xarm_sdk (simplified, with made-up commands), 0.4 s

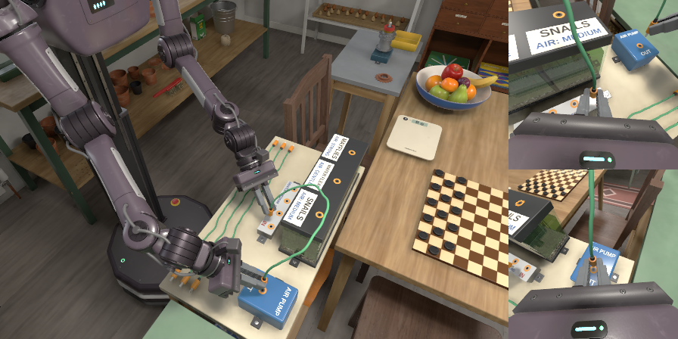R 644 -245 112, 64 36 -68, 49 -87 0, 12. L 561 -37 83, 63 -36 -69, -49 -87 0, 12. Base. Camera 807 -545 835, -34 60 -73, 87 49 -1
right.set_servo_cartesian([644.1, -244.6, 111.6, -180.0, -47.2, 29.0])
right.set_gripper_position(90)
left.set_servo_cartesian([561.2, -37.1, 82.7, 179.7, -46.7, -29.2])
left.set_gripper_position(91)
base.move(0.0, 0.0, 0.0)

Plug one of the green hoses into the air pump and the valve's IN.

right.set_servo_cartesian([640.0, -244.9, 100.3, -180.0, -49.5, 29.0])
right.set_gripper_position(0)
left.set_servo_cartesian([567.0, -46.7, 68.4, 179.6, -49.8, -30.5])
left.set_gripper_position(3)
